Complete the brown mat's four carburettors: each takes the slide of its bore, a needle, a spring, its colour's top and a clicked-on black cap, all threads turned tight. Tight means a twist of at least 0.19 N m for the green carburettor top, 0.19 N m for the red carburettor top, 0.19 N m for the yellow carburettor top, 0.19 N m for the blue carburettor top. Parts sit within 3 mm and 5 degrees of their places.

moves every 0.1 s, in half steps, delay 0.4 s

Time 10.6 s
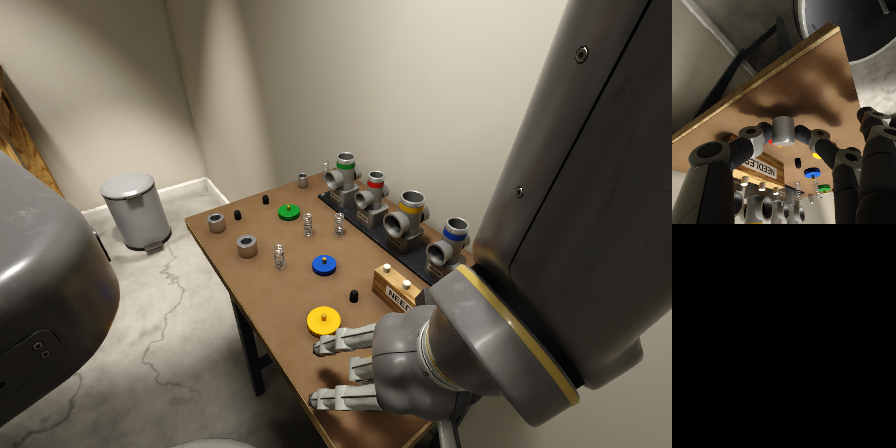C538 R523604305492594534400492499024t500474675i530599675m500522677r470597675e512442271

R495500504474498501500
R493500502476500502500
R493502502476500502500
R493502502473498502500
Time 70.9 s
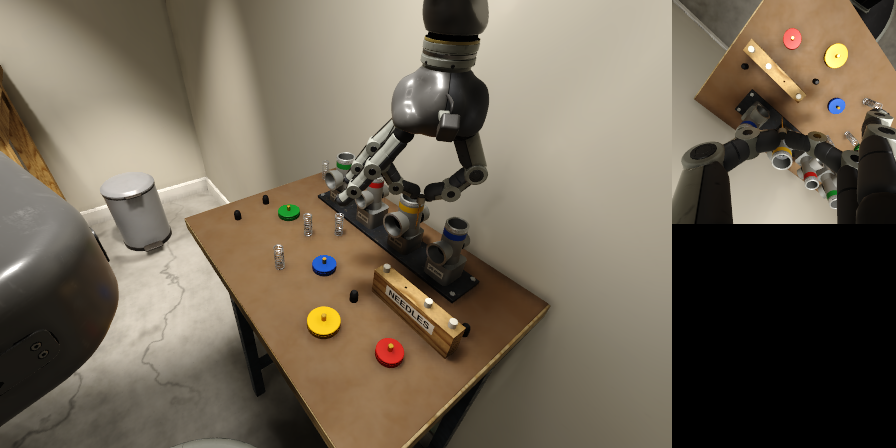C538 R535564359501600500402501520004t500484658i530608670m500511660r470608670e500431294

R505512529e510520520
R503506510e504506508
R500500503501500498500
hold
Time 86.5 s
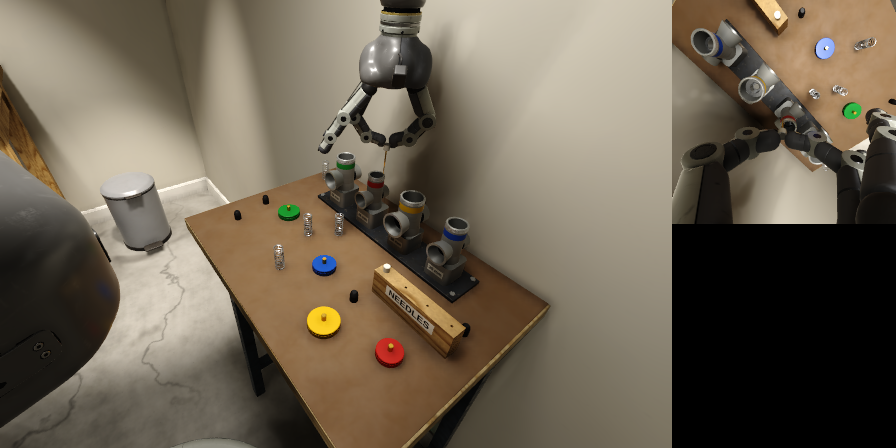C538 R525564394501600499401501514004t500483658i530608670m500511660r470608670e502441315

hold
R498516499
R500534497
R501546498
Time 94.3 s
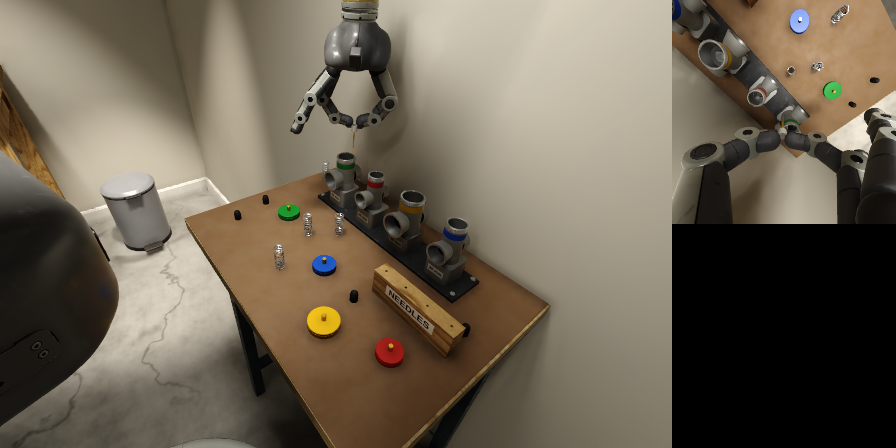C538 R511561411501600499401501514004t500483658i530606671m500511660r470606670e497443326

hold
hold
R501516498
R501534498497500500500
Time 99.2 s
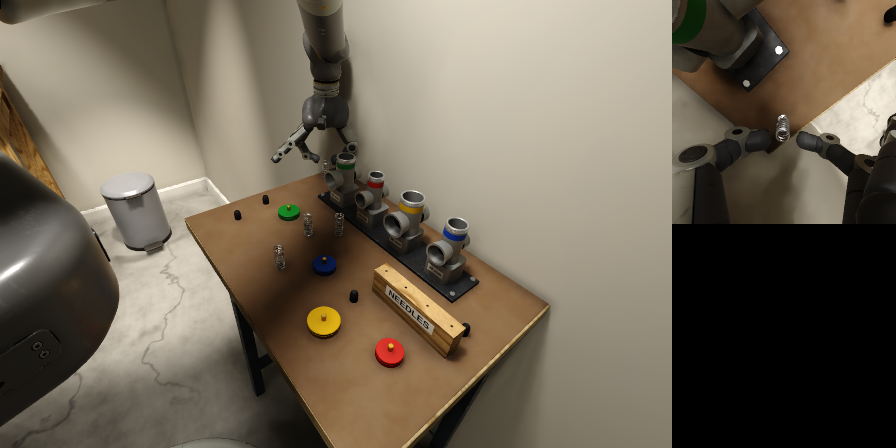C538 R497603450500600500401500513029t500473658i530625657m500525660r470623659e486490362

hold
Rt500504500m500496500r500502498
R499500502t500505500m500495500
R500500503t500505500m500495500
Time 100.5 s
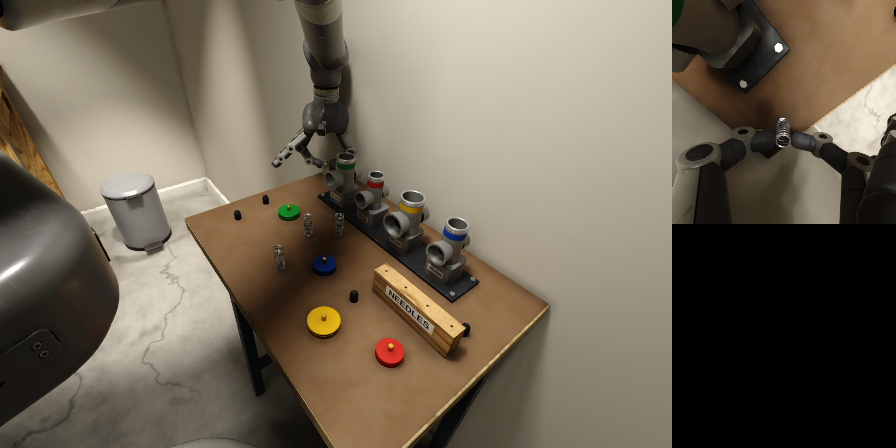C538 R497606450500600500401500513016t500478659i530625657m500517661r470622659e486493362

R503444492i500492506r500495503
R511416476i500492506r500498501e528432466
R518400453500500503500i500492505r500498501e537410451
R528398433i500492505r500494503e538396436
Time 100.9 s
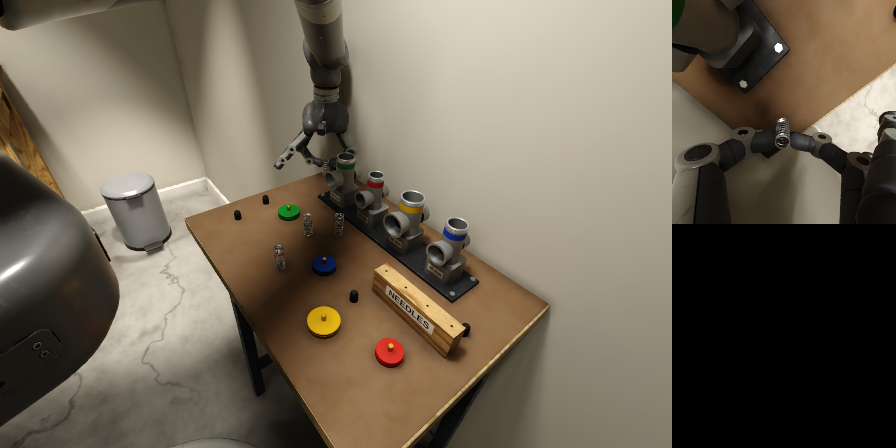C538 R497605450500600500401500513014t500479657i530618663m500516659r470612667e486492362

R532406419
R535420411498500503500i500494503r500494504
R535436411r500493503
R528470431498500503500
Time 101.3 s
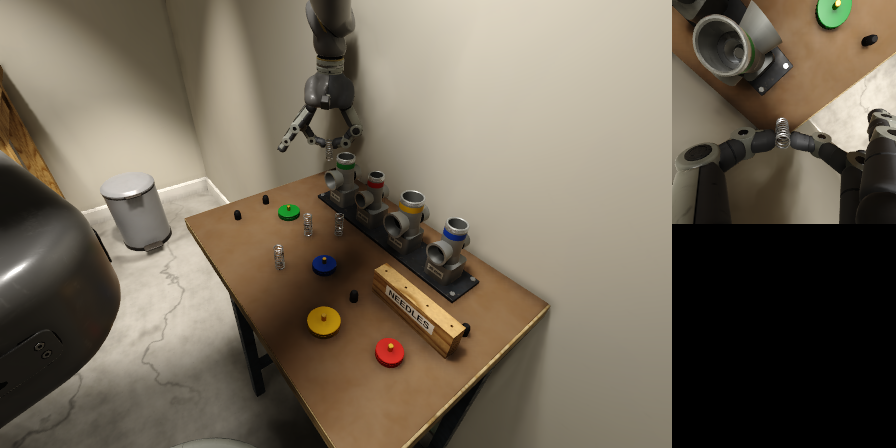C538 R500586443499600501401499513013t500479657i530608670m500516659r470609670e491477355

R517504455i500496502r500498501
R509514479i500496502r500496501
hold
hold
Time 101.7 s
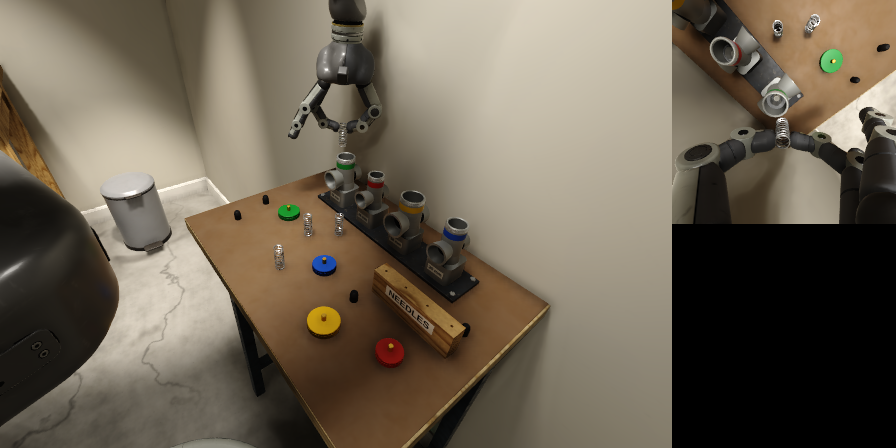C538 R508570423498600501401498513013t500479657i530600674m500516659r470598675e499455336

Ri500498501
R500504500
R500516500
R500530500502502501500
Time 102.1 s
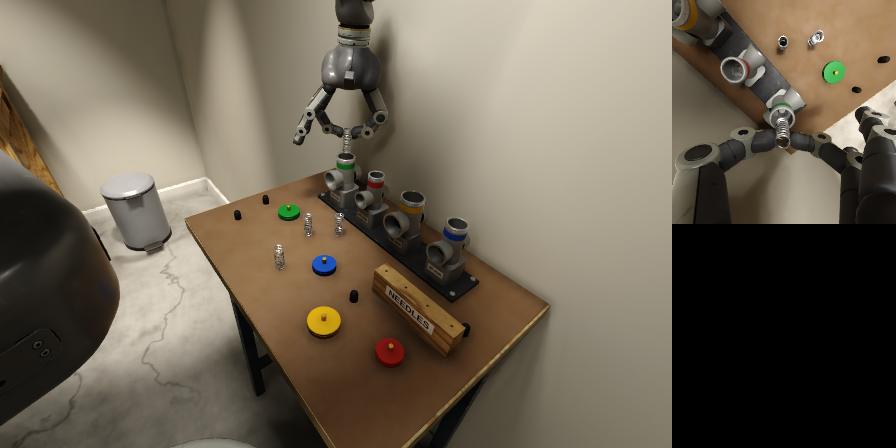C538 R509572421498600500401498513013t500479657i530597676m500516659r470595676e500454335

R502536501
R503536500
R500530500
R498522499
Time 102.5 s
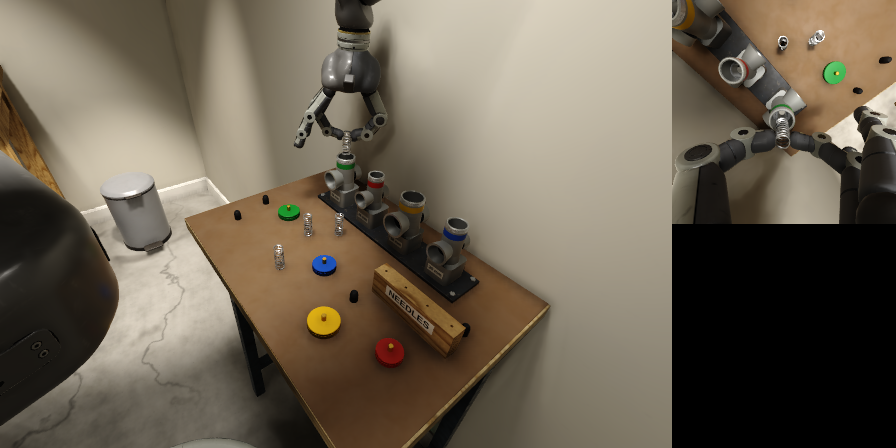C538 R508576421497600501401497514013t500479657i530596676m500516659r470594676e500456336

R500510500
hold
hold
hold
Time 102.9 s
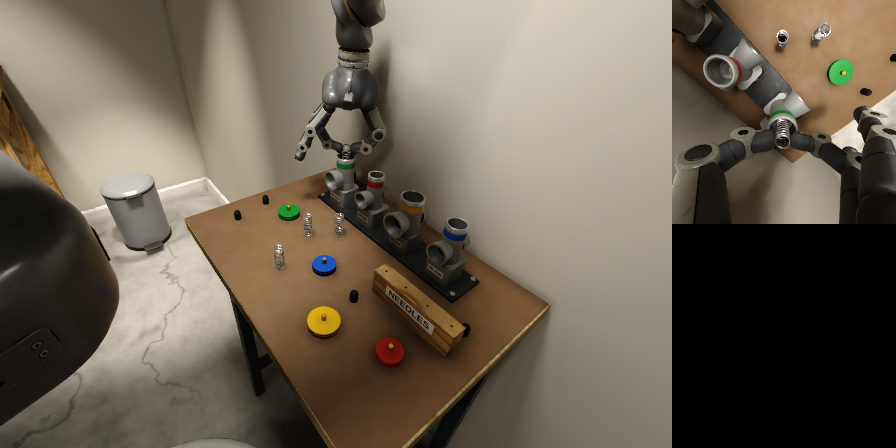C538 R509582421497600501401497514013t500479657i530596676m500516659r470594676e501460337

Rt500502499m500496498
Rt500499500m500499500
Rt500498500m500501500
Rt500497500m500503500
Rt500496500m500504500
Rt500494500i500508496m500508500r500509496
Rt500497500i500517490m500506500r500519490
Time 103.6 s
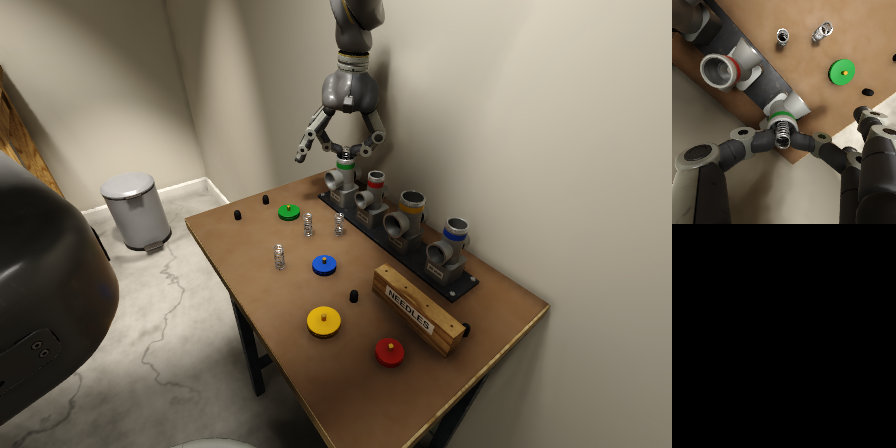C538 R509583421497600501401497514014t500479657i530596676m500516660r470594676e501460337

Ri500517490r500518490
Ri500516489r500516490
Ri500514489m500501500r500513491
R496492495500496500500i500511491r500511492
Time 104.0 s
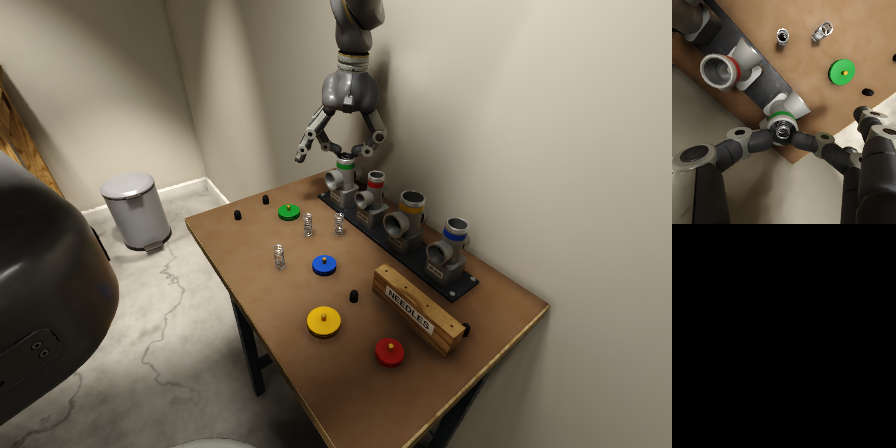C538 R509583421497600501401497514022t500475657i530597676m500520660r470595675e501460337

R491476486500490500500r500507494
R479480464500480500500i500504497
R460510437498466499500e507472465
R448538420500452497500r500504496
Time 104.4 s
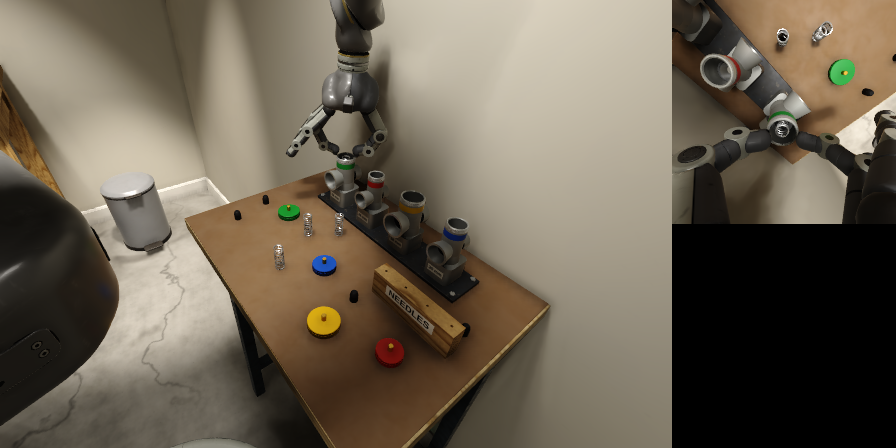C538 R509582421497600501401497514028t500473657i530619661m500525660r470620661e501460337

R446552416500444497500r500503497
R449558419500444497500
R451560425500448497500
R462554438500460500500r500503497
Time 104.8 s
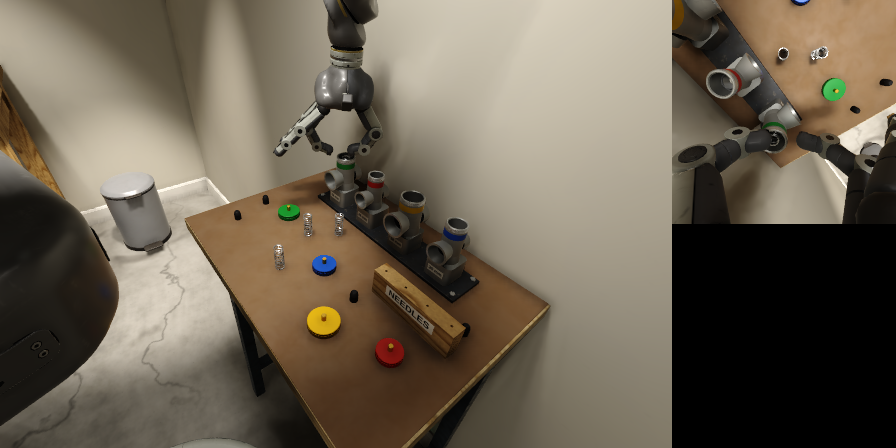C538 R504581413498600500400498498029t500473657i530625657m500525660r470621661e502455332

R473544459500476500500
R487530478500488500500r500503497
R493512492r500503497
R498502499r500503497
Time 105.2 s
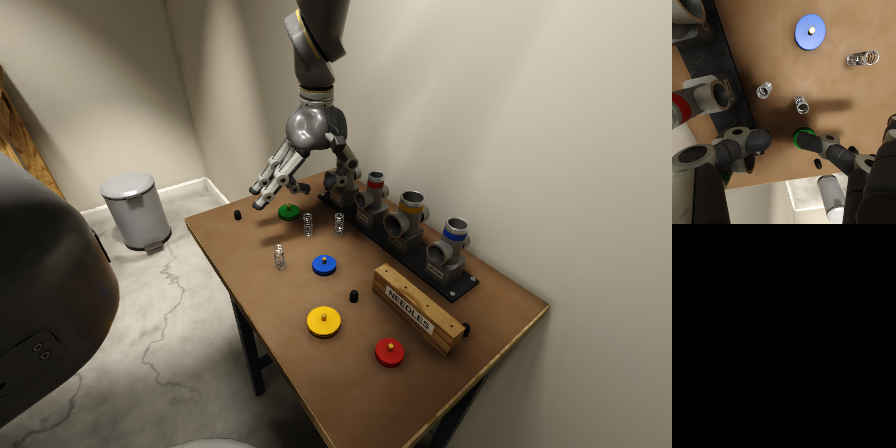C538 R493593395500600500410500457029t500473657i530625657m500525660r470620661e503452328

Rr500503497
hold
R500506500
R501518498
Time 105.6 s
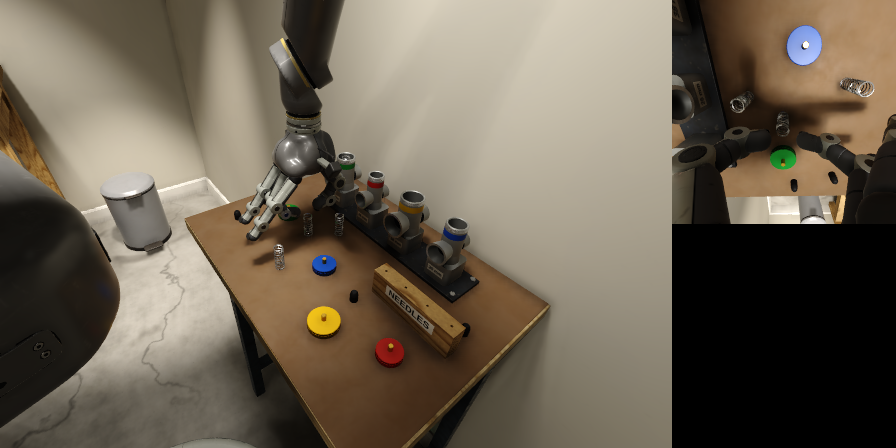C538 R489600389500600500415500447029t500473657i530625657m500525660r470618663e503453329

R502528497r500506495
R501528498e508522509
R498520499
Rr500505496
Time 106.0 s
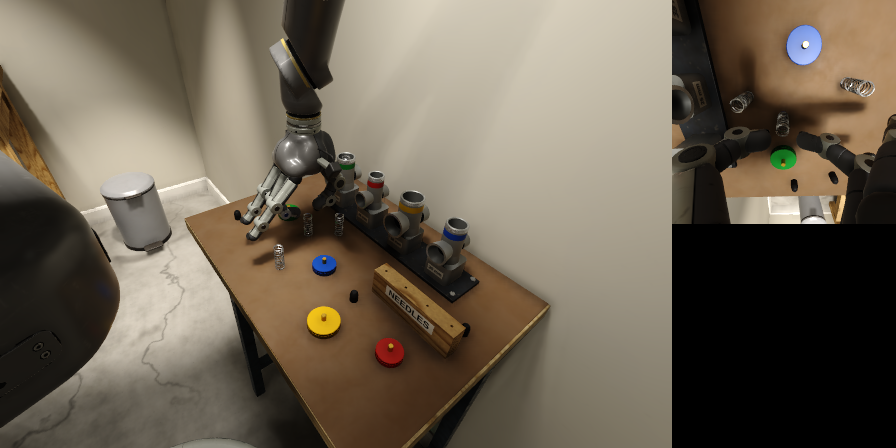C538 R489600389500600500415500447029t500473657i530625657m500525660r470616665e503453329

Rr500505496
Rr500505496
Rr500504496
Rt500505500m500495500r500503497
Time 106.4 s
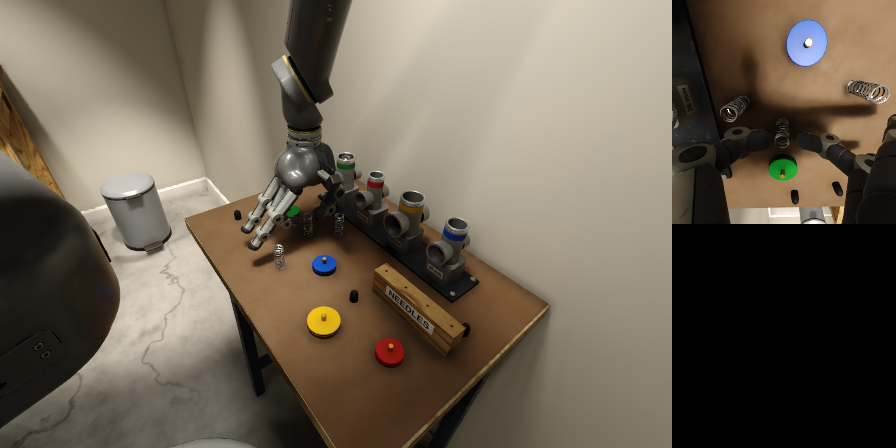C538 R489606389500600500415500447029t500473657i530625657m500525660r470618663e504458331

hold
Rm500495500
Rt500503500m500495500
Rt500502500m500495500
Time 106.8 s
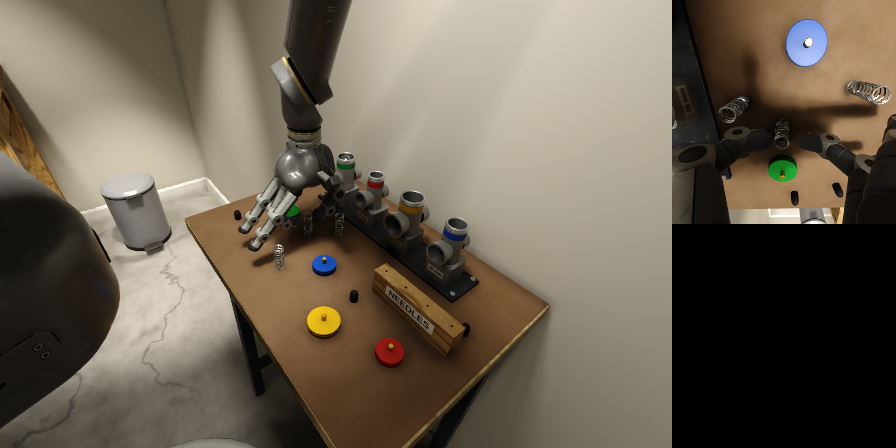C538 R489606389500600500415500447029t500473657i530625657m500525660r470623659e504458331

Rt500503500m500495500
Rt500499500m500499500
Rt500501499i500499501m500497498r500499501
Rt500502498i500495504m500494496r500493506
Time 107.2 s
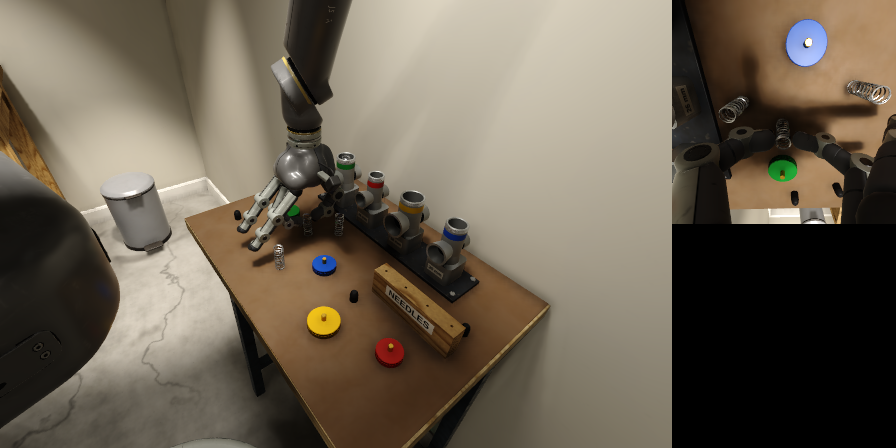C538 R489606389500600500415500447018t500478658i530625657m500519660r470624657e504458331

Rt500505498i500492507m500492496
R504490501t500504498i500492506r500492506
R508470503t500505498i500492506m500493497r500492506
R522450507t500505498i500492506m500493497r500492506
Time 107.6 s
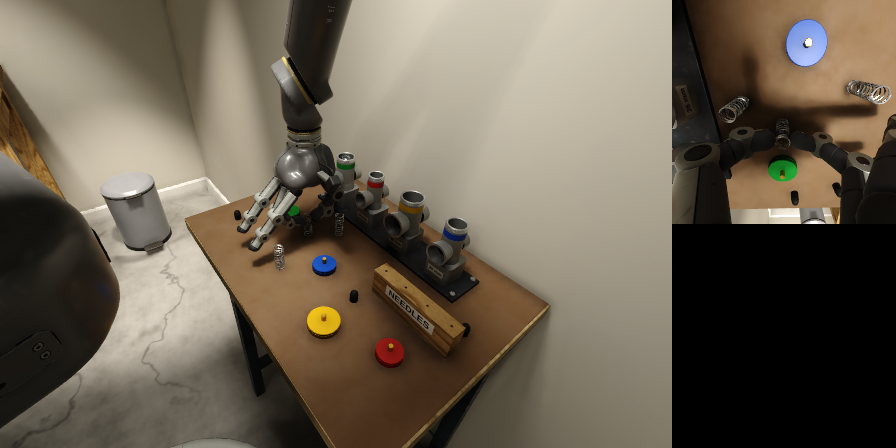C538 R489606389500600500415500447016t500478658i530625657m500517660r470624657e504458331

R542436514499500502500i500492505r500492505
R561426519t500505498i500492505m500492497r500492505
R569424522499500502500i500492505r500492505
R573424523499500502500i500492505r500492505
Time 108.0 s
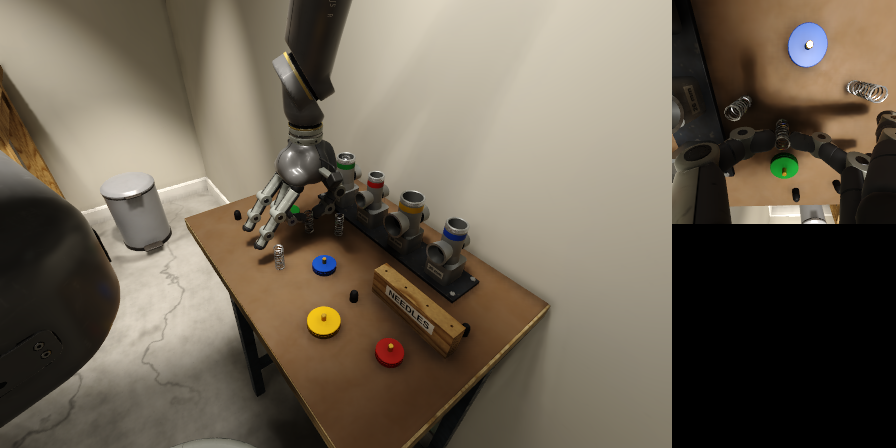C538 R490603389500600500415500447013t500479657i530615665m500515659r470616664e504456330

R573424526i500492505r500492505
R576430525499500502500
R575440524
R561464519499500502500
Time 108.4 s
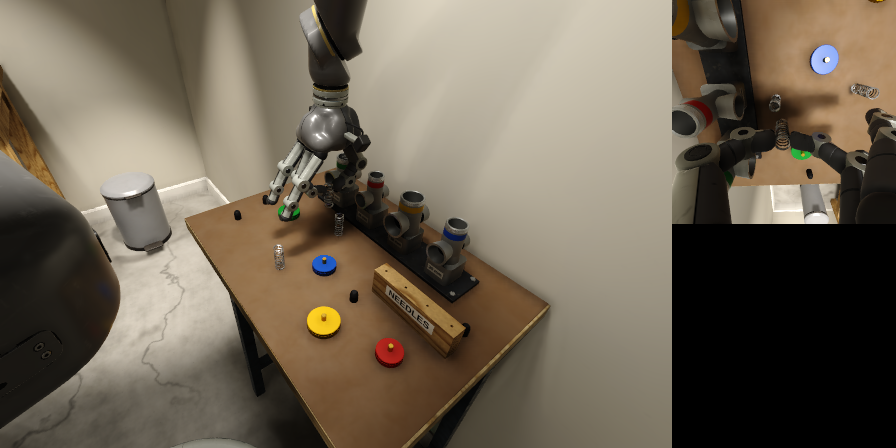C538 R503585394499600500415499447013t500479657i530605671m500516660r470605671e506449320

R540496513
R521512509
R508510503
hold
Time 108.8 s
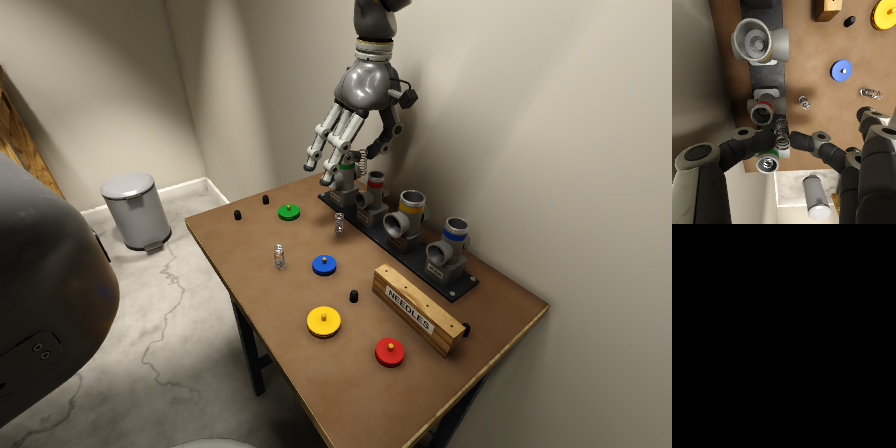C538 R518572398498600499415498447013t500479657i530599675m500515660r470599675e507449317

hold
hold
R501516498
R502530497500500503500e516524502
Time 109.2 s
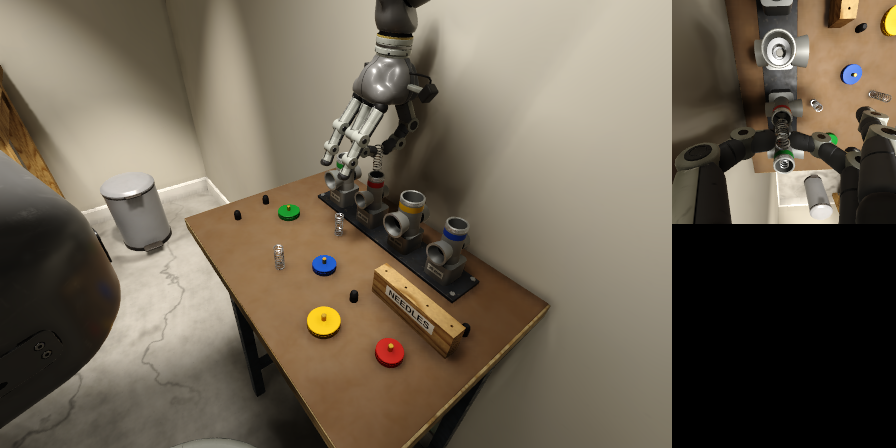C538 R524572400497600499415497447013t500479657i530598675m500515660r470598675e509452319

R501538498e518528503
R500536500e512524507
R500528500
R500520500
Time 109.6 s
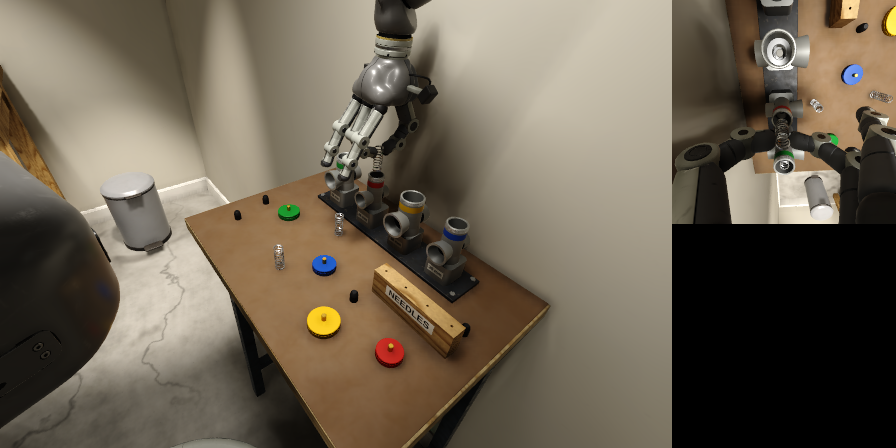C538 R524574400498600499415497447013t500479657i530598675m500515660r470598675e509452319

R500510500
hold
hold
hold
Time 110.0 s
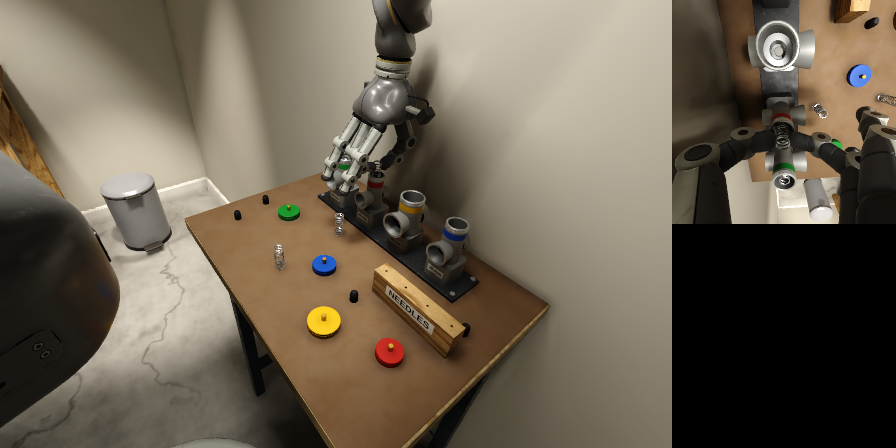C538 R524581400496600499415496447013t500479657i530598675m500515660r470598675e512457320

R500500500
Rt500503499m500496498
Rt500501500m500499500
Rt500498500m500501500
Rt500497500m500502500
Rt500495500m500504500
Rt500493500i500507496m500508500r500507496
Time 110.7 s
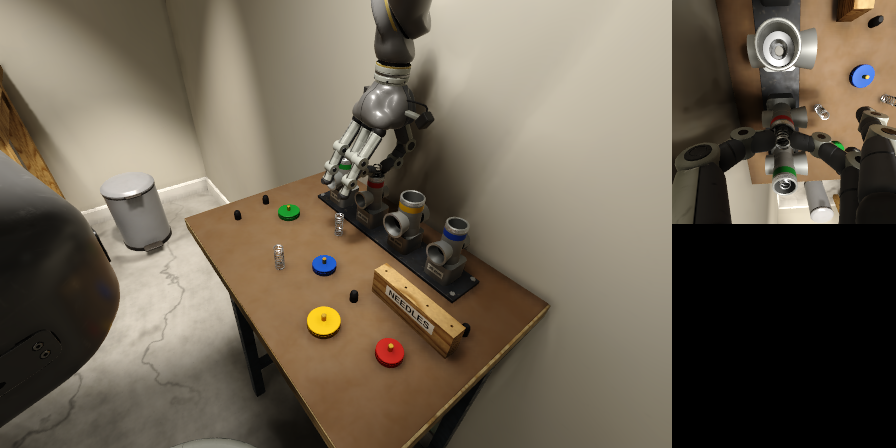C538 R524582400496600499415496447013t500479657i530598675m500516660r470598675e512458320

Rt500496500i500514491r500515491
Rt500498500i500519488r500520487
Ri500518487r500518487
Ri500513490
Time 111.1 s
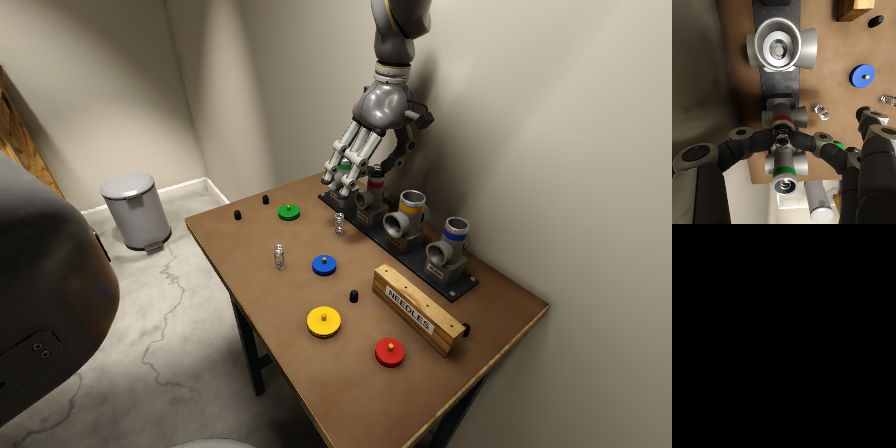C538 R524583400496600499415496447018t500476658i530598675m500518660r470598675e512458320

R497488498500506500500i500508493r500507494
R488466493500518500500r500504496
R468464483500536497500r500503497e470448493
R442484471500556497500e454436501
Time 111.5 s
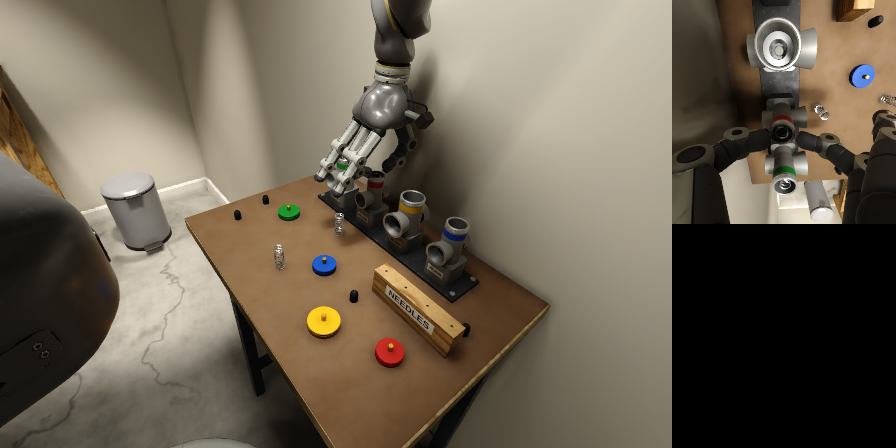C538 R524582400496600499415496447029t500472657i530616664m500525660r470617664e512458320

R430514467500568497500i500501499e456450509
R440540470498570499500e465472519
R455560476500572500500e464490541
R469576484498572499500e469506554
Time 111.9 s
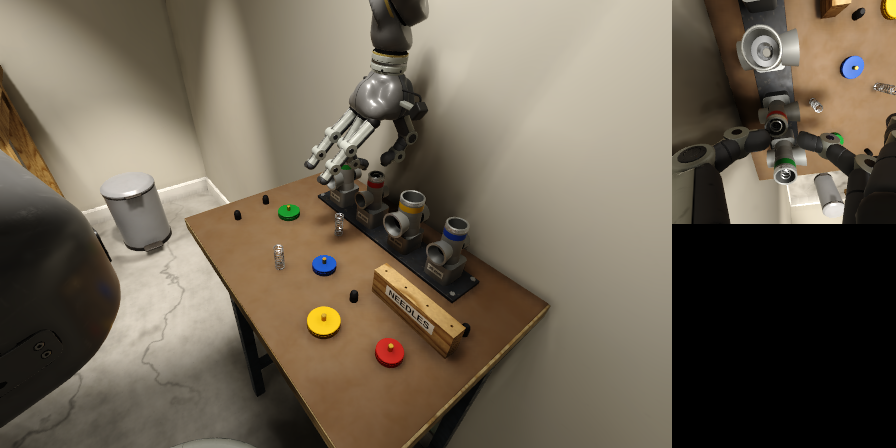C538 R519577397497600500406497465029t500472657i530624658m500525660r470624658e506448319

R480576490498562499500
R491566496498544499500
R500548497501526498500
R500522500501510498500
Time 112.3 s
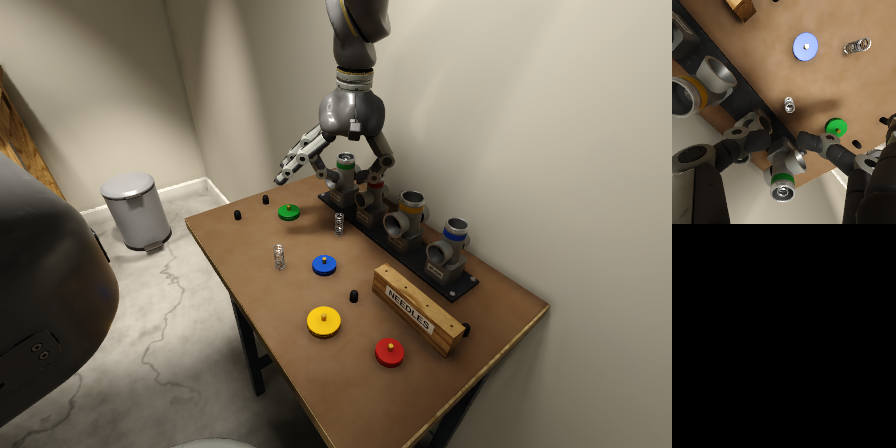C538 R508585392499600501401499512029t500472657i530625657m500525660r470624657e500444324

hold
hold
R501498498
hold
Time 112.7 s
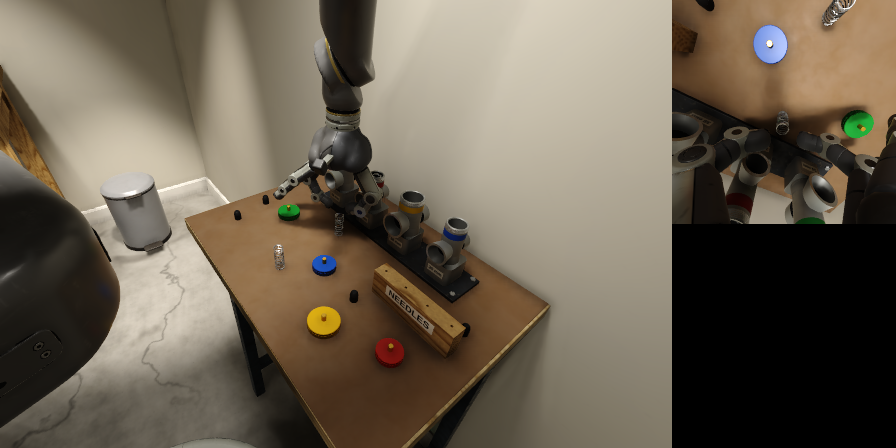C538 R505599390500600500411500546029t500472657i530625657m500525660r470624657e497450333

R500500500
R502512501
R502524501
R502528501
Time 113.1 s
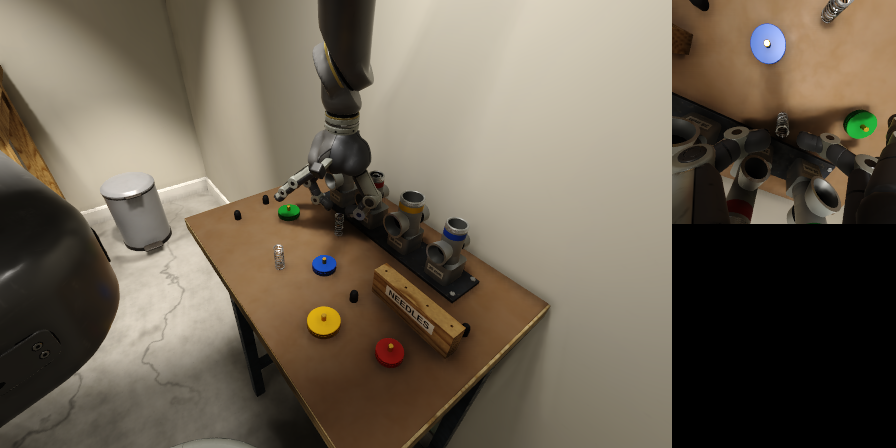C538 R505600390500600500411500547029t500472657i530625657m500525660r470624657e497450334

R500526500
R500516497
hold
hold
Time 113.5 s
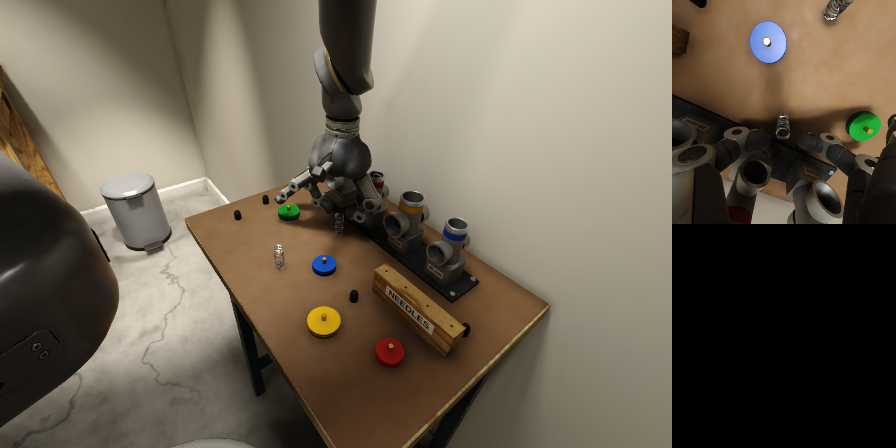C538 R505603390500600500411500546029t500472657i530625657m500525660r470624657e498453335

hold
Rt500505501m500495500
hold
Rt500505500m500495500
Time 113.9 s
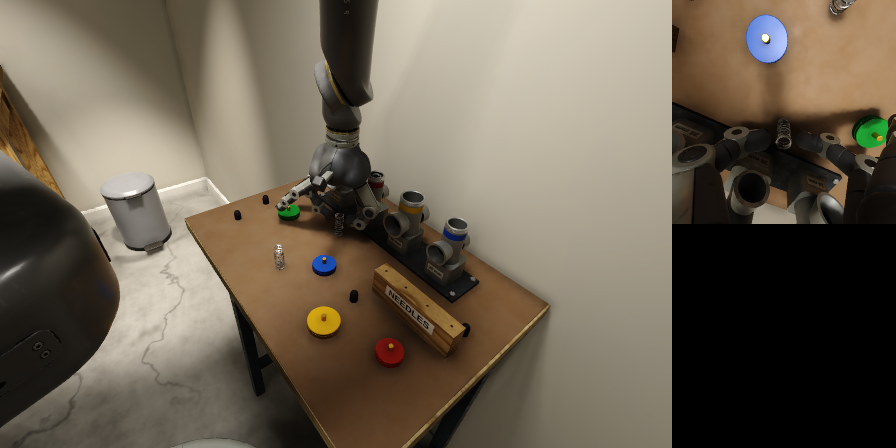C538 R506606390500600500411500546029t500472657i530625657m500525660r470624657e498454336

Rt500504500m500495500
Rm500495500
Rt500503500m500495500
Rt500500499m500499500
Rt500501498i500499501m500497498r500499501
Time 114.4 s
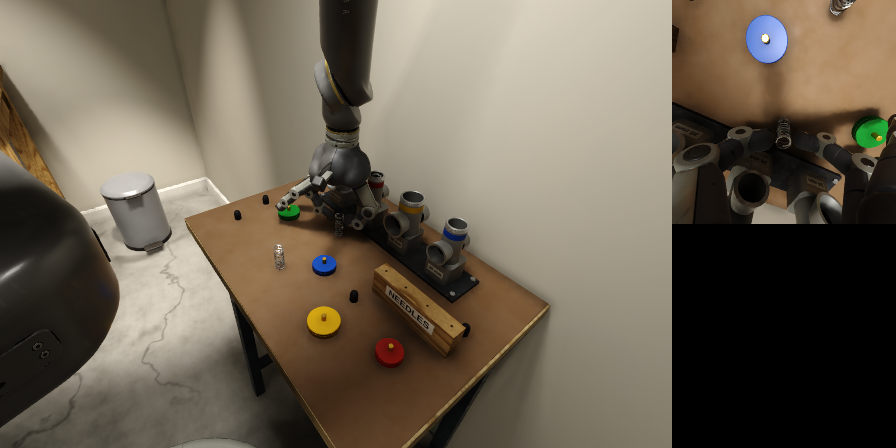C538 R506606390500600500411500546021t500476658i530625657m500521660r470624657e498454336

Rt500502497i500494505m500494496r500495504
Rt500504497i500493506m500491495r500493506
R500490500t500504498i500492506m500492496r500492506
R502470501t500505499i500492506m500492497r500492506
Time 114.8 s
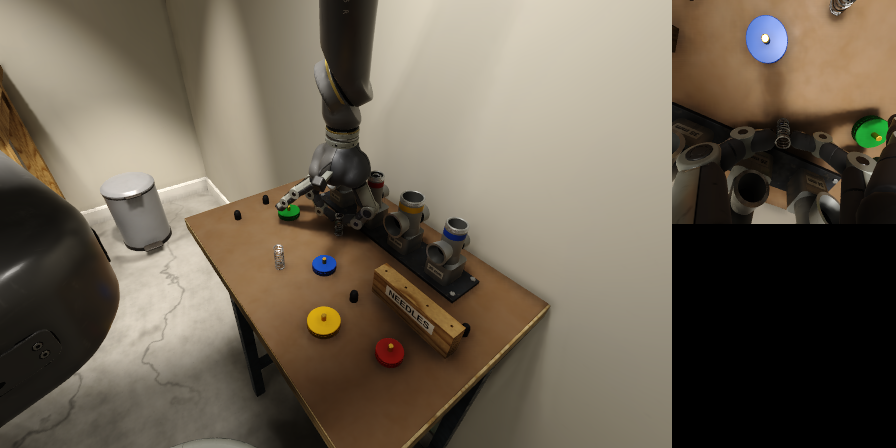C538 R505606390500600500411500546015t500478659i530625657m500517661r470624657e498454336

R510446497500496500500i500492506r500492506
R524424491500490500500i500492505r500492505
R542414487500486503500t500505498i500492505r500492505
R559414482500484503500i500492505r500492505
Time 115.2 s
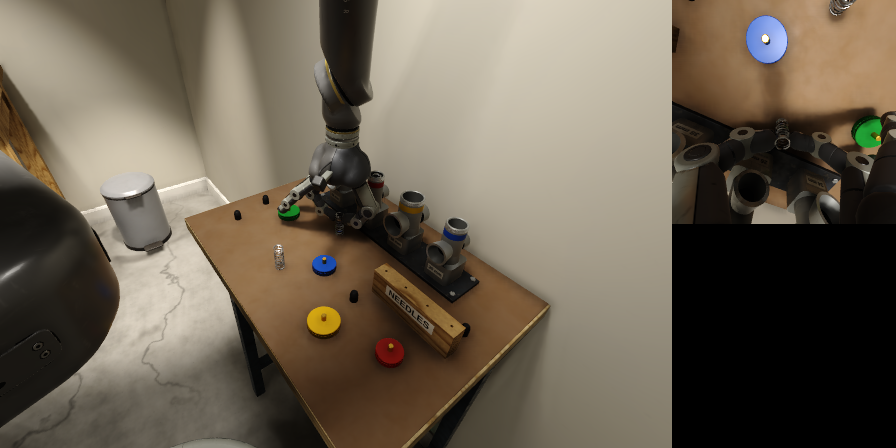C538 R506605390500600500411500546013t500479657i530618662m500515659r470618662e498454336

R571422479500482503500i500492505r500492505
R581428476500480503500i500492505r500492504
R585436474499482502500i500491504r500492504
R584448476499484502500r500493504
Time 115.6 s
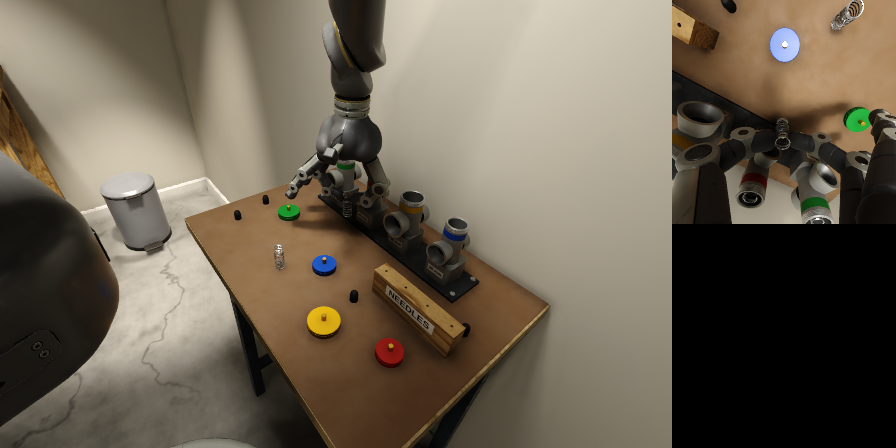C538 R510590389500600501408500540013t500479657i530609669m500516660r470609668e498445327

R570470480499488502500
R548500486500494500500
R526516492500496500500
R510512497
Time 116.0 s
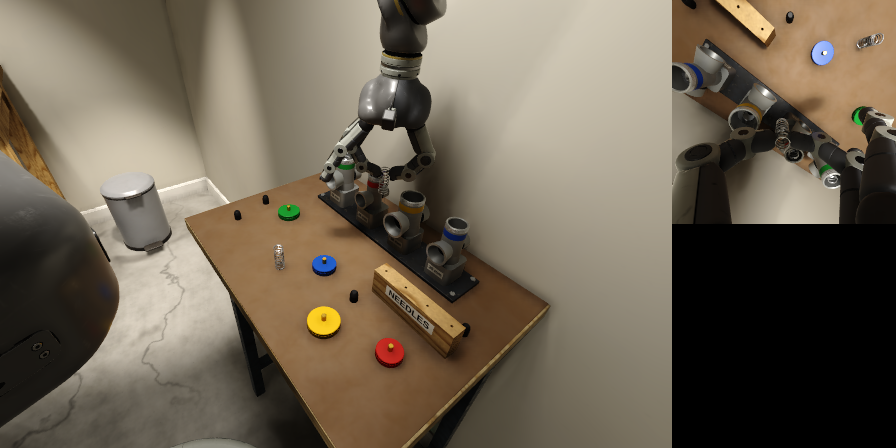C538 R527574384498600501404498527013t500479657i530599674m500516660r470599674e502440314

hold
hold
R500514500
R500530500497500500500
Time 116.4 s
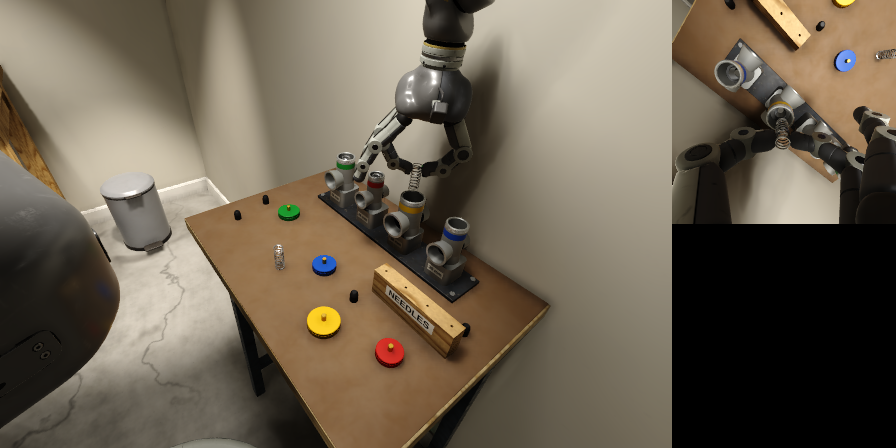C538 R538572381497600501402497520013t500479657i530595676m500516660r470595676e506443310

R500538500
R500536503
R500528500
R500520500
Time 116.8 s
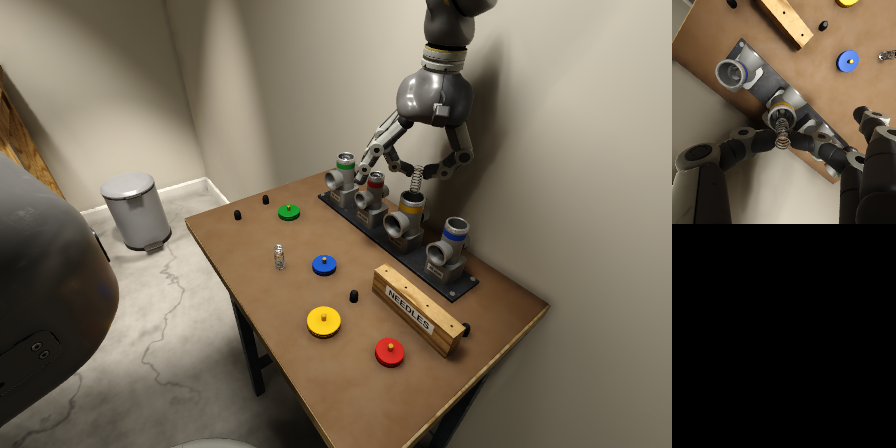C538 R539574380497600500402497520013t500479657i530595676m500516660r470595676e507445311

R500510500
R500504500
hold
hold
